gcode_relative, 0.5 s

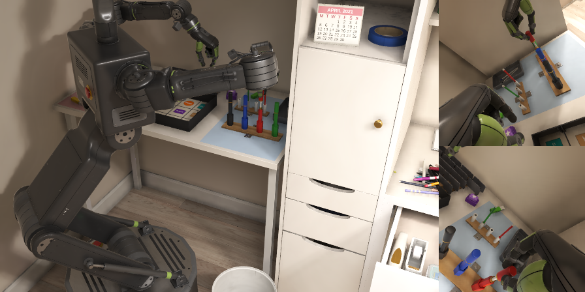R 525 -83 172, 0 1 -100, 72 69 0, 6, tips 16 36 124, 24 57 125, 7 58 125, -10 42 56, -22 42 51. L 454 183 194, -1 -1 -100, -71 70 0, 8, tips 15 -30 124, 15 -63 125, 7 -43 74, -9 -40 66, -21 -39 59. Base. Camera -402 -1419 1006, 41 73 -55, 87 -49 0

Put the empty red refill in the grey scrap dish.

T1 G91 G1 X-2.2 Y-4.2 Z19.8 A-0.1 B-0.1 C-3.8 S0.0
T2 G91 G1 X4.6 Y-13.4 Z-0.4 A-1.6 B1.3 C0.0 S7.4
